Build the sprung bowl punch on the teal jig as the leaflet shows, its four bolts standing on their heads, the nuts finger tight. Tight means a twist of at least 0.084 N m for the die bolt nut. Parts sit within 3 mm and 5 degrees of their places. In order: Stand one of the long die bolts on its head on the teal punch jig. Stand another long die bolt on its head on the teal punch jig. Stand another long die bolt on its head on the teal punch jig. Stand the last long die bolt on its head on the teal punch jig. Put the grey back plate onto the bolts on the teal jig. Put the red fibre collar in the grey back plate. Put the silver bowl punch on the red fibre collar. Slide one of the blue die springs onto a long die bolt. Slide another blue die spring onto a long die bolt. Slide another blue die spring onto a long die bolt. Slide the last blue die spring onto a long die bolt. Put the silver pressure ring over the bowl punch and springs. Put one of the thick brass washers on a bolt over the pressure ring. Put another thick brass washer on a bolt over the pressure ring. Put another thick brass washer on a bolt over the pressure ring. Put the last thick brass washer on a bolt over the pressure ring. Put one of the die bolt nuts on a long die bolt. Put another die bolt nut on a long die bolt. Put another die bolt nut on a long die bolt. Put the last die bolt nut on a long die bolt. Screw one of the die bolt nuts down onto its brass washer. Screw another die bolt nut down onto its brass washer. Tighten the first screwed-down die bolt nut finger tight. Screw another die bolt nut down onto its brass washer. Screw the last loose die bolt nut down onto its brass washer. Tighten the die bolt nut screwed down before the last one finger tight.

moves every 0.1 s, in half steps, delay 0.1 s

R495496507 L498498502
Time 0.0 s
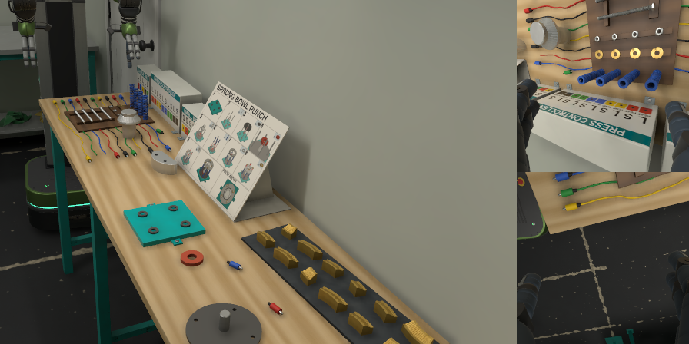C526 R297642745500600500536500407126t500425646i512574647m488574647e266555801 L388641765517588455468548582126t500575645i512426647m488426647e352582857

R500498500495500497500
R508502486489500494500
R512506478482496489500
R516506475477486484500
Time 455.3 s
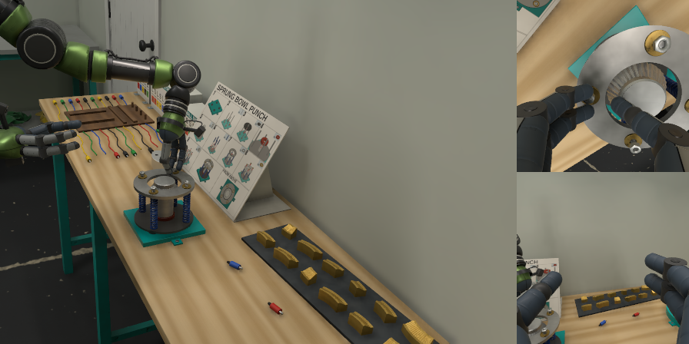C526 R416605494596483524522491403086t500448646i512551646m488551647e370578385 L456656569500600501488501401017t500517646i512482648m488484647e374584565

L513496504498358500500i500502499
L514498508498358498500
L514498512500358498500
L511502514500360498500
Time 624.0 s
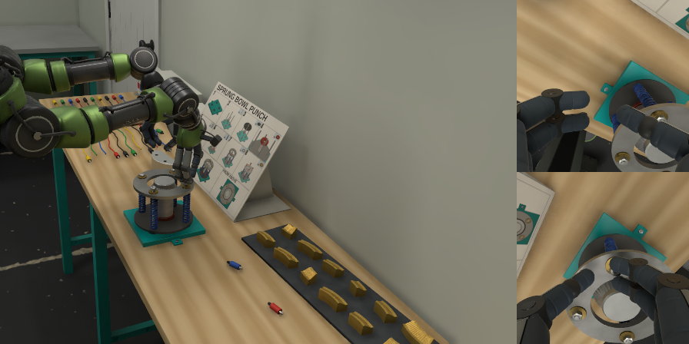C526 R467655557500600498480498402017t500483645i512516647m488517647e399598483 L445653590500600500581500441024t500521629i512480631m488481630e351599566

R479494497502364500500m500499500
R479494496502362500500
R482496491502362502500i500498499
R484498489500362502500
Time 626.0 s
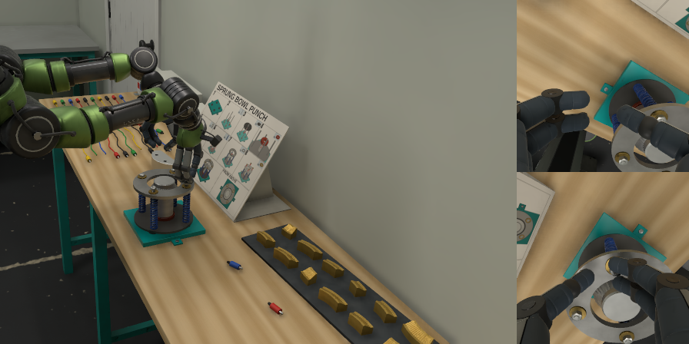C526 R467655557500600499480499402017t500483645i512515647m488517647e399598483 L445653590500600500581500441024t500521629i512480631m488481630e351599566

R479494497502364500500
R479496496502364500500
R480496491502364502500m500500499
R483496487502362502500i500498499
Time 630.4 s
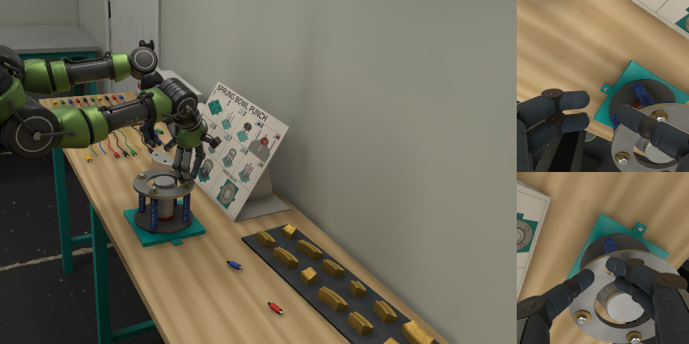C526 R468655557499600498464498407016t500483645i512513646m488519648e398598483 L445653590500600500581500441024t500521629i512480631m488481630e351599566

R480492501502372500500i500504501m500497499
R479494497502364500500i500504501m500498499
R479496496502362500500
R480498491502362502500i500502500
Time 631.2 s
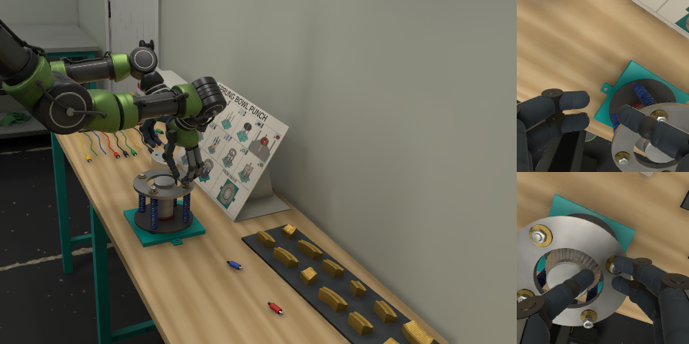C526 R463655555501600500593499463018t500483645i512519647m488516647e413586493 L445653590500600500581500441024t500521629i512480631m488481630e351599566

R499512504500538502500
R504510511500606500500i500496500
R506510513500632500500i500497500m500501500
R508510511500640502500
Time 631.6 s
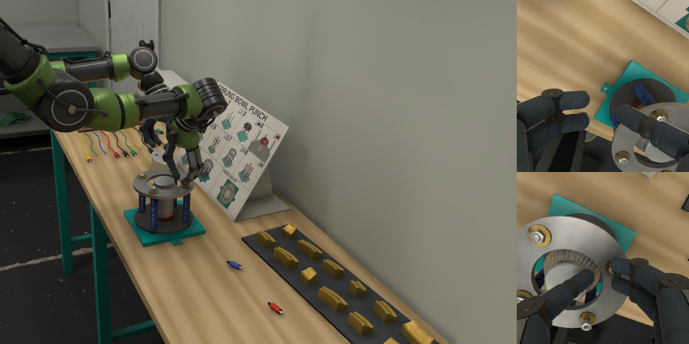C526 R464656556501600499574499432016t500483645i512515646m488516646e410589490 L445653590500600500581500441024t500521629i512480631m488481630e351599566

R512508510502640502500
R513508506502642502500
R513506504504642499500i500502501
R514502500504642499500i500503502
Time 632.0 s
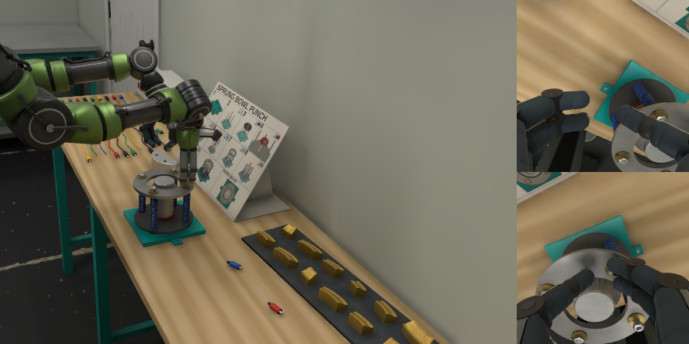C526 R467656557500600498502498400015t500483645i512512645m488517646e402596484 L445653590500600500581500441024t500521629i512480631m488481630e351599566

R512496498504626499500i500505502
R502492502504550499500m500498501
R492488503504464499500i500506502
R482488503504398499500i500506502
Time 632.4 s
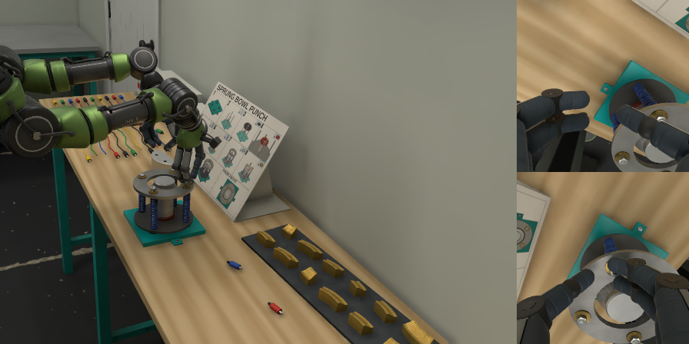C526 R468655557499600498464498407016t500483645i512515647m488517647e398598483 L445653590500600500581500441024t500521629i512480631m488481630e351599566

R480490501504372499500
R479494497504364499500
R483496495502362500500m500500499
R497498482502362500500
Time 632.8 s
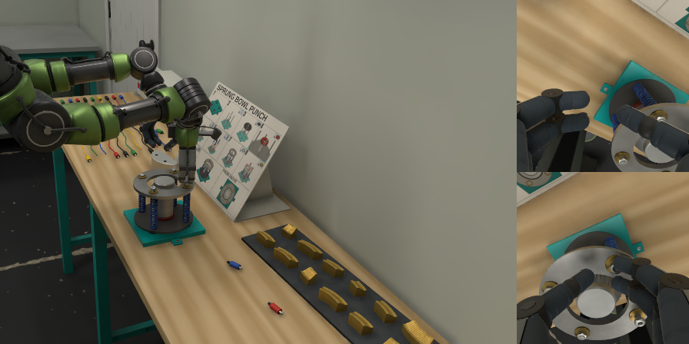C526 R465655557501600499539499408018t500483645i512520648m488515647e405594486 L445653590500600500581500441024t500521629i512480631m488481630e351599566

R510498474500370502500i500498499
R514496477500408502500i500497499
R508496486500452502500i500497499
hold
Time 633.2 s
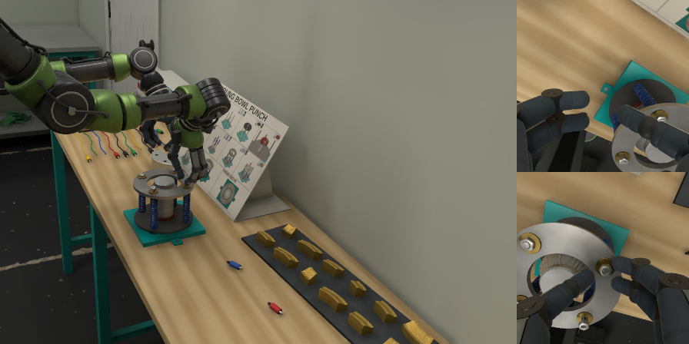C526 R467655554500600500584500446017t500483645i512517647m488516646e414587491 L445654590500600500581500441024t500521629i512480631m488481630e351599566

hold
R498498498500500500500
R498498498
R490500500500476500500
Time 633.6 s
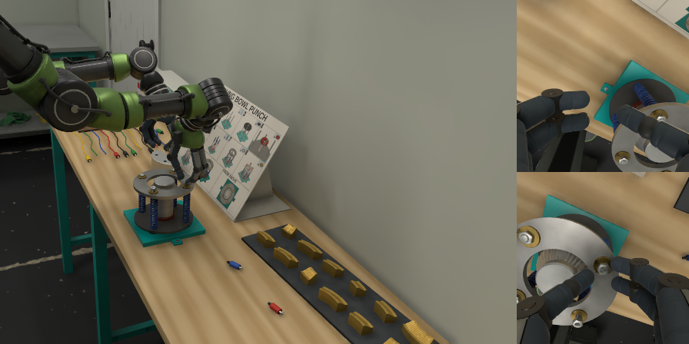C526 R467654554500600500585500447017t500483645i512517647m488516646e414586491 L445653590500600500581500441024t500521629i512480631m488481630e350599566

R474506500500432500500
R468510503500440500500
R477514510500506500500
R492512514500580500500
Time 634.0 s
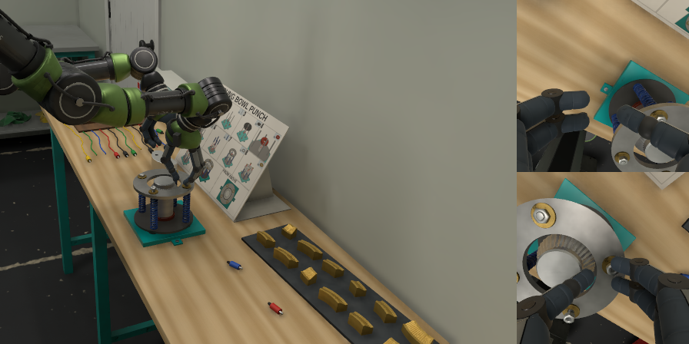C526 R464656555500600500595500469017t500483645i512517647m488516646e414585494 L445653590500600500581500441024t500521629i512480631m488481630e351599566

R500510512500622500500
R504508511500636502500i500499500
R508508511502638502500
R512508508502640502500
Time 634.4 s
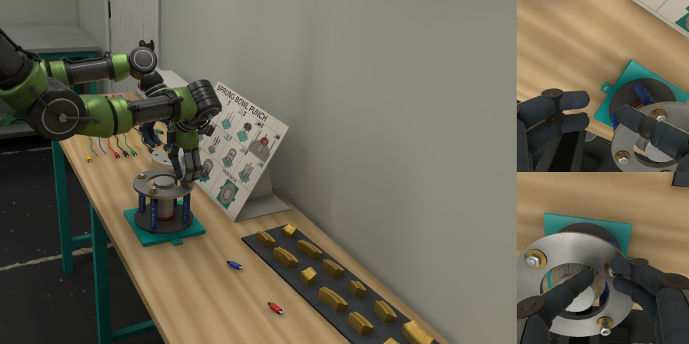C526 R465656557501600499550498413017t500483645i512515646m488517646e407592487 L445653590500600500581500441024t500521629i512480631m488481630e351599566

R513506506502640502500m500498501
R513504502502640502500
R514498498504640499500m500497500
R508494499504592499500i500502501m500497500
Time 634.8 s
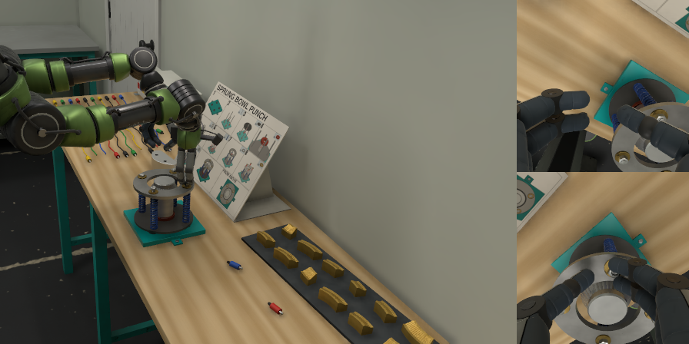C526 R468656557499600498472498404016t500483645i512514646m488517647e399598483 L445653590500600500581500441024t500521629i512480631m488481630e351599566

R498490502504506497500m500497500
R487488504504426499500i500503502
R480490503502380500500
R480494499502366500500m500500499
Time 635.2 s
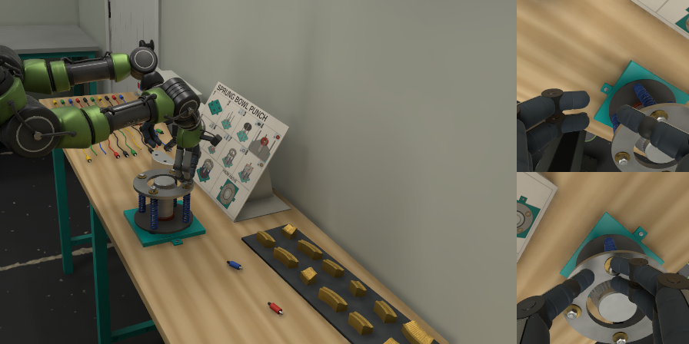C526 R467655557500600499489499401016t500483645i512517648m488514647e400597483 L445653590500600500581500441024t500521629i512480631m488481630e351599566

R479496497502362500500m500501500
R481496493502362502500i500499499
R482496491502362502500
R485500486500364502500i500497498m500501500
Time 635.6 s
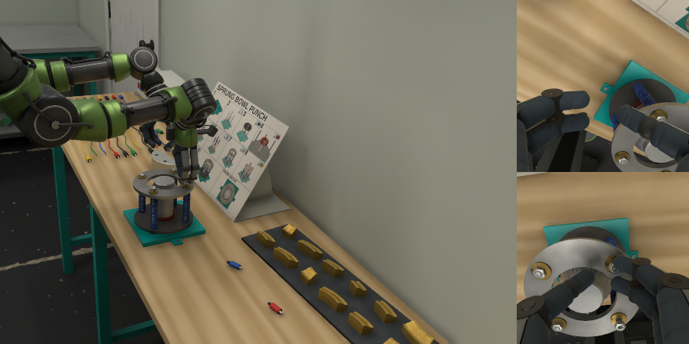C526 R464655556501600499565499424018t500483645i512520648m488515647e408591488 L445653590500600500581500441024t500521629i512480631m488481630e351599566

R487504484500364502500i500495498
R490508488i500493497
R496512499500496502500i500494498
R501512508500576500500i500494498
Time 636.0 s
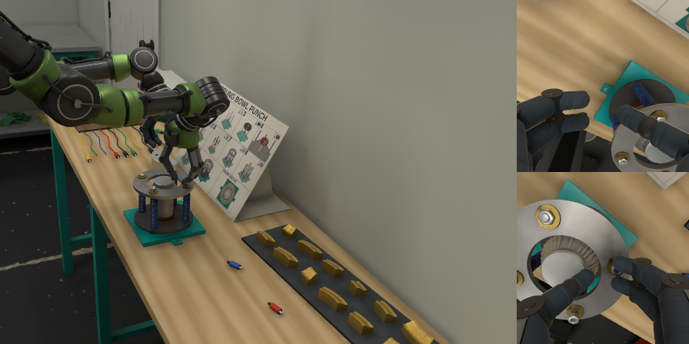C526 R463656555500600500595500469018t500483645i512519647m488515646e414585494 L445653590500600500581500441024t500521629i512480631m488481630e351599566

R504512511500622500500i500494498
R506510511500636502500i500495499m500501501
R510510510500640502500i500495499
R512508508502642502500
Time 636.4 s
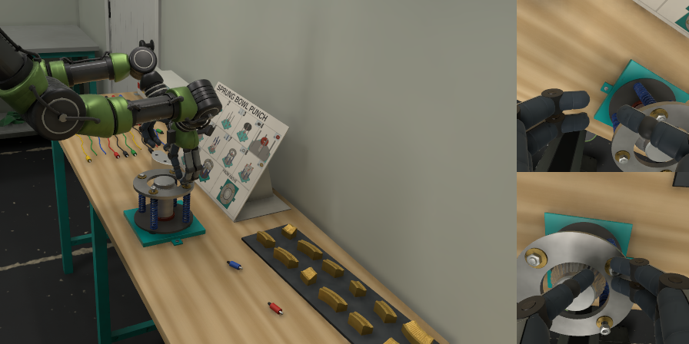C526 R465656557501600499551499414016t500483645i512515646m488515646e407592487 L445653590500600500581500441024t500521629i512480631m488481630e351599566

R513508506502642500500m500501502
R513506502504642499500i500499500
R514500500504640499500
R508494501i500502501
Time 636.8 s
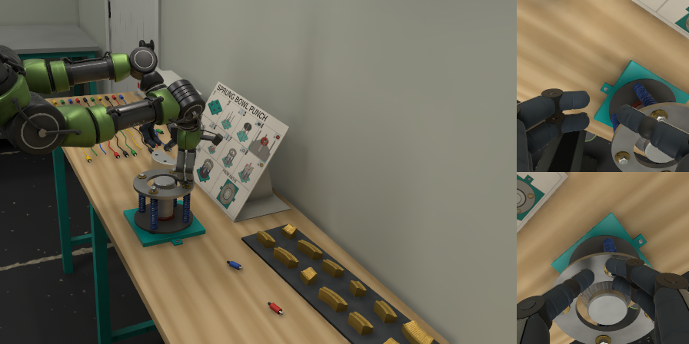C526 R468656557499600498472498404014t500483645i512511644m488517647e399598483 L445653590500600500581500441024t500521629i512480631m488481630e351599566

R496488503504506499500i500504502
R487488504504426497500i500504502
R480490503502382500500i500504501m500498499
R478494500502366500500i500504501m500499499
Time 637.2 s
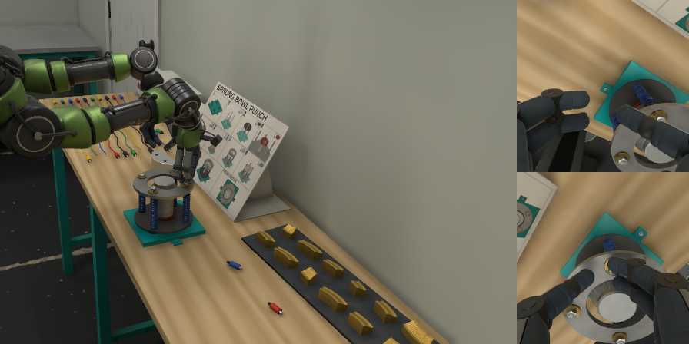C526 R467655557500600499489499401016t500483645i512515647m488517647e400597483 L445653590500600500581500441024t500521629i512480631m488481630e351599566

R477494498502364500500
R479494494502362500500
R482496489502362502500
R485500484500362502500
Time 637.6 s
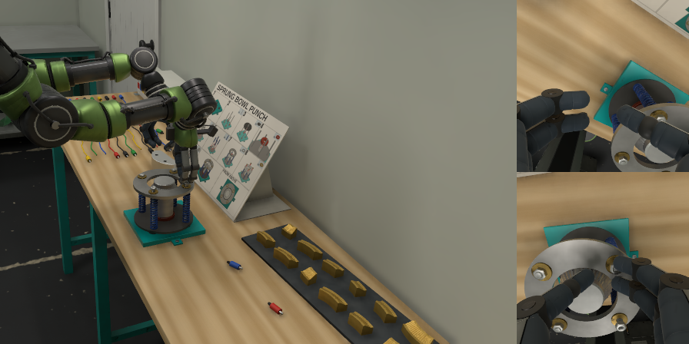C526 R464655556501600499565499424019t500483645i512520648m488516647e408592488 L445653590500600500581500441024t500521629i512480631m488481630e350599566

R489504484500364502500i500496499
R492508489500412502500i500495498
R496512499500496502500i500493498
R501512508498576500500
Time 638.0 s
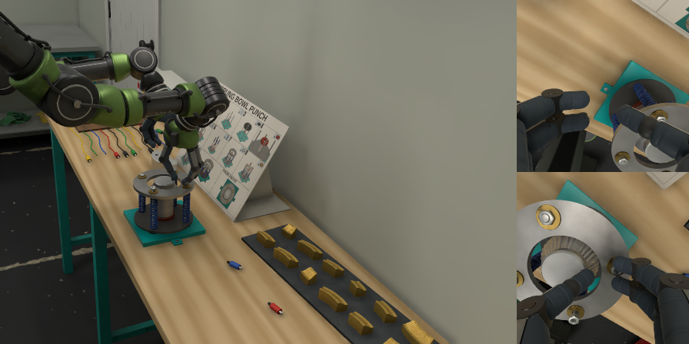C526 R463656555500600500595500469017t500483645i512518647m488515646e414585494 L445653590500600500581500441024t500521629i512480631m488481630e351599566

R504512511498622500500i500495498
R506510511500636502500i500496499m500501501
R510510510502640502500
R512508508502642502500
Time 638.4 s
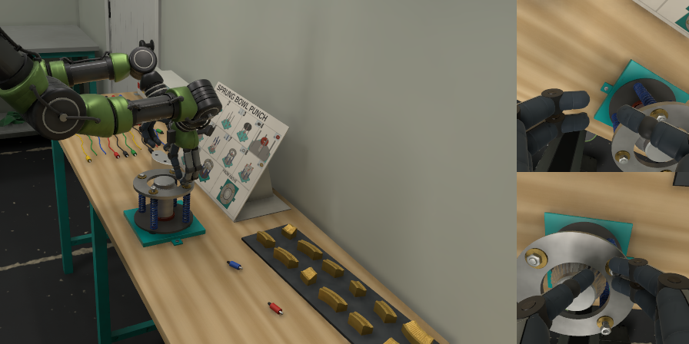C526 R465656557501600499550499414016t500483645i512514645m488516646e407592487 L445653590500600500581500441024t500521629i512480631m488481630e351599566

R513508504502642500500
R514506502502642500500i500500501
R516500497504640499500m500501502
R510496498504592499500i500501501
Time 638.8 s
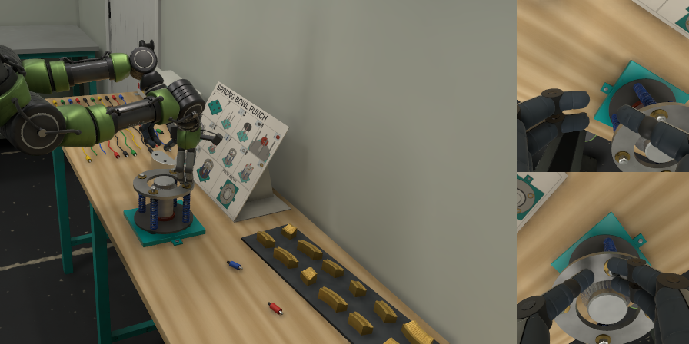C526 R468656557499600498472498404015t500483645i512513646m488515646e399598483 L445653590500600500581500441024t500521629i512480631m488481630e351599566

R498490502504506497500i500502501m500502502
R487490504504426497500i500502501
R480492503504382497500i500502501
R480494499502366500500m500501500
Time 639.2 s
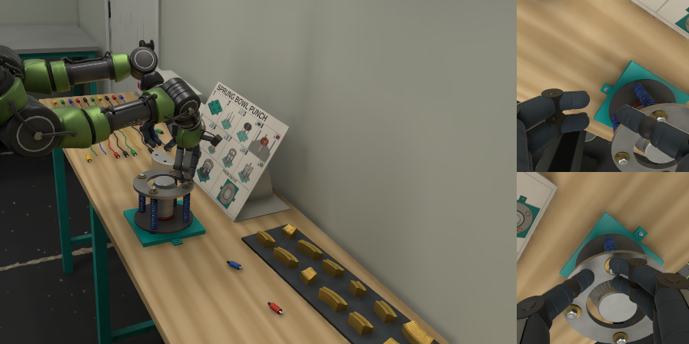C526 R467655557500600499489499401017t500483645i512516647m488516648e400597483 L445653590500600500581500441024t500521629i512480631m488481630e351599566

R479494496502362500500
R481496493502362502500m500500499
R482496489502362502500i500498499m500499499
R485500486500364502500i500497498
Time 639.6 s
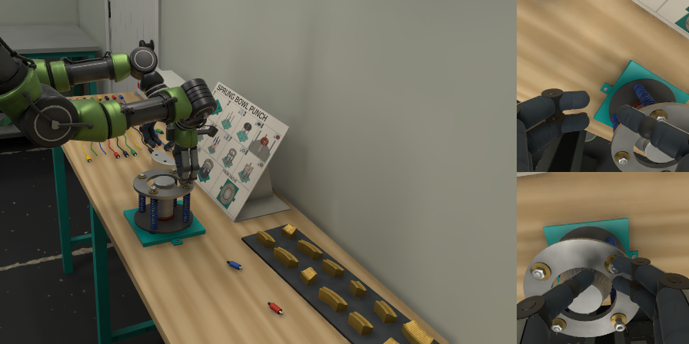C526 R464655556501600500565499424019t500483645i512520648m488516647e408591488 L445653590500600500581500441024t500521629i512480631m488481630e351599566

R487504484500364502500i500495498
R490508490i500494497
R494512501500496502500i500494498
R501512508498576500500i500494498
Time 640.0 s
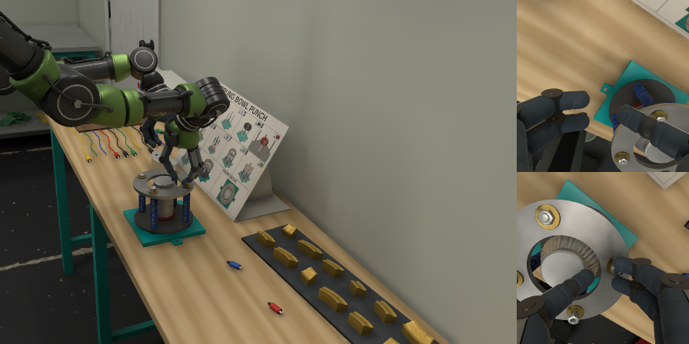C526 R463656555500600500595500469018t500483645i512519647m488516646e414585494 L445653590500600500581500441024t500521629i512480631m488481630e351599566

R504512511500622500500i500493498
R506510511500636500500
R510510510500640502500
R512510508502642502500
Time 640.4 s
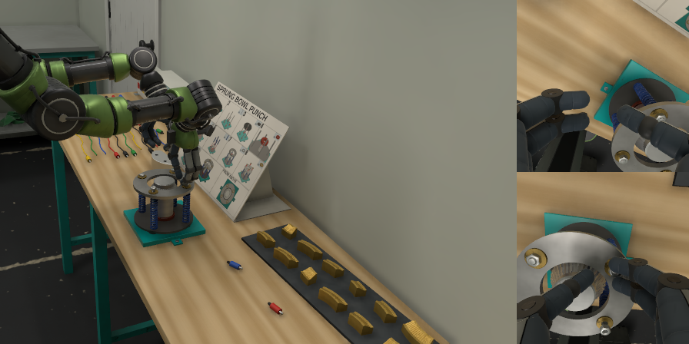C526 R465656557501600499550499414016t500483645i512513645m488517646e407592487 L445653590500600500581500441024t500521629i512480631m488481630e351599566

R513508506502642502500i500499500
R513504502504640499500i500500501m500499501
R514498500504640499500i500502501m500499501
R512496498504616497500i500503502
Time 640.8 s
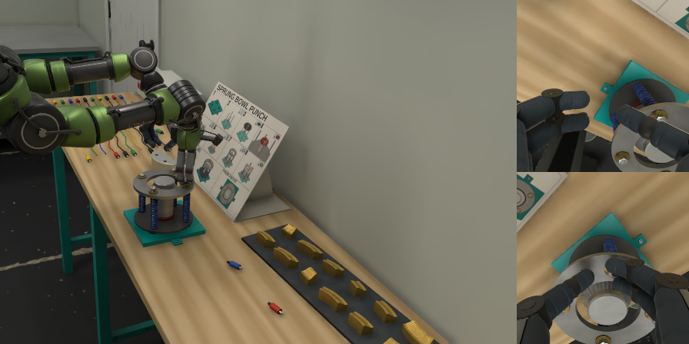C526 R468656557499600498472498404015t500483645i512511644m488517647e399598483 L445653590500600500581500441024t500521629i512480631m488481630e351599566

R508496501504574497500i500505502
R502496502i500505502m500498500
Ri500505502m500497500
Ri500504502
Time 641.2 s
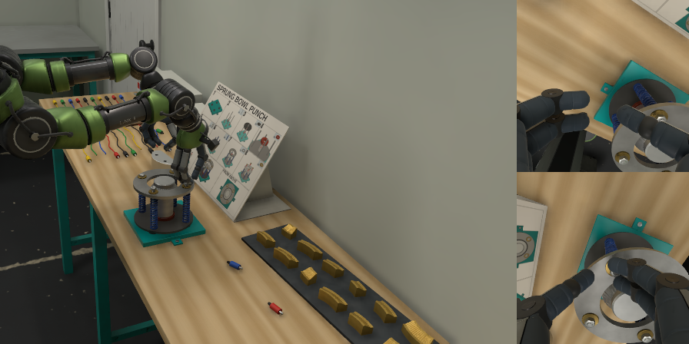C526 R469656557499600499444499417016t500483645i512514646m488517648e397599483 L445653590500600500581500441024t500521629i512480631m488481630e351599566

Rm500497499
Ri500504501m500497499
R496498501502488500500i500504501
R490496502500448500500m500498499
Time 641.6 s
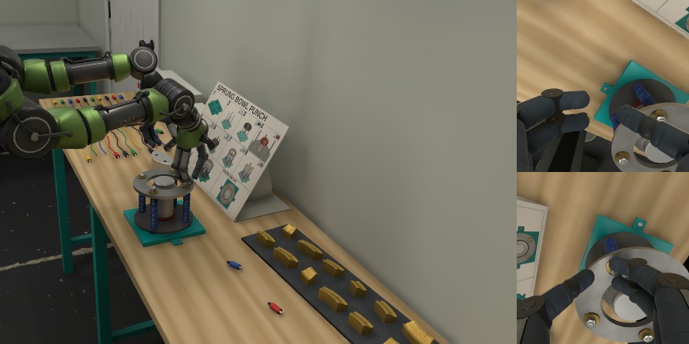C526 R469656557500600499445499417016t500483645i512515647m488515647e397599483 L445653590500600500581500441024t500521629i512480631m488481630e351599566

R484492503500406500500i500504501
R480492503502376500500i500504501m500500499
R480494501502366500500m500502500
R479494497504364499500
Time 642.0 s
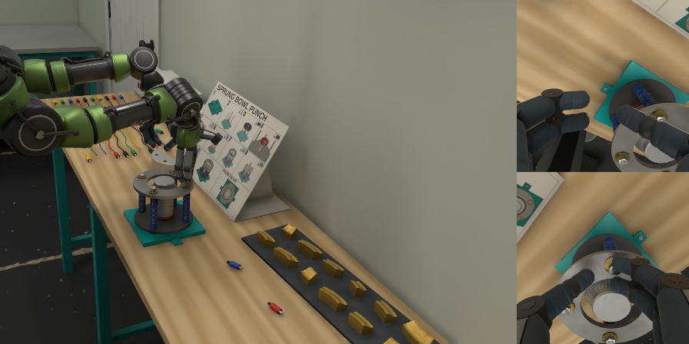C526 R466655557500600498503498400017t500483645i512519648m488515646e401597484 L445653590500600500581500441024t500521629i512480631m488481630e351599566

R481494493502362500500
R484496489502362502500i500498500
R485498486500362502500i500497499
R487504484500362502500i500496499
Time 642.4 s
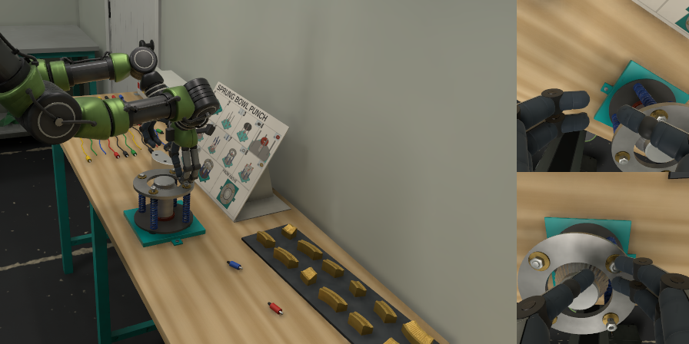C526 R464655556501600500575499434019t500483645i512521648m488516646e410590489 L445653590500600500581500441024t500521629i512480631m488481630e351599566

R490508488500390502500i500495498
R493512497500470502500i500494498
R499512506498554502500
R502512510498612500500i500494499
